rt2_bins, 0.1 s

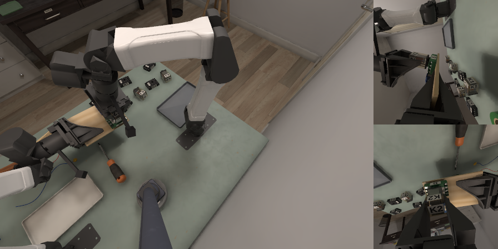R 240 -92 172, 42 11 -90, 4 99 14, 34. L 261 -17 128, -7 -99 -8, 39 5 -92, 6. Camera -116 -47 626, 32 -34 -88, -73 -68 0

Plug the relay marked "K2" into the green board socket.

0 128 129 128 128 128 128 172 128 129 129 130 126 129 255
